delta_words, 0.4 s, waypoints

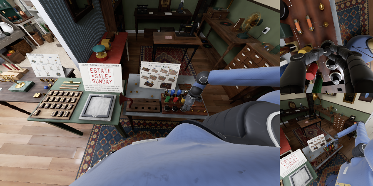R 421 788 407, 10 99 4, -36 7 -93, 14, tips 0 -19 176, 15 19 178, -15 17 177. Base. Head -20 54. Camera 890, 0 82 58, 100 0 0

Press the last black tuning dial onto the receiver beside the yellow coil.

R right 1 down 10 near 1 close 14t500522491i500479491m500483492 B500500500
